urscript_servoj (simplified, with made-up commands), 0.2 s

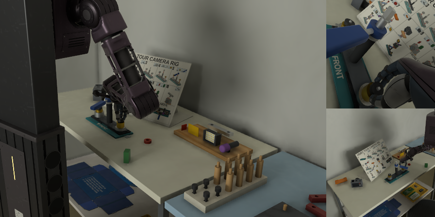R joints 10 29 -64 115 -8 -69 54, 333 -11 66, 0 0 -100, 95 30 0, 21, tips 13 22 104, 20 57 106, 5 56 105, -8 35 47, -18 35 43. Torso joints 764. Base. Camera -731 -972 636, 77 54 -34, 58 -81 3
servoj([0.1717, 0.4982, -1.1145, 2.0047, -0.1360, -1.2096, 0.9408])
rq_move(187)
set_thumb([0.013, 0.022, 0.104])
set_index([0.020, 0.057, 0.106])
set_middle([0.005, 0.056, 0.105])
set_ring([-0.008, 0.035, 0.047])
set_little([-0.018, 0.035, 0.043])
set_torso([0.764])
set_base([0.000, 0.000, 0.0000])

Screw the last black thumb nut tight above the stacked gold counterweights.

servoj([0.1836, 0.5092, -1.1233, 2.0059, -0.1124, -1.1875, 0.9150])
rq_move(182)
set_thumb([0.012, 0.020, 0.104])
set_index([0.020, 0.059, 0.106])
set_middle([0.005, 0.058, 0.105])
set_little([-0.018, 0.034, 0.044])
set_base([0.000, 0.000, 0.0001])
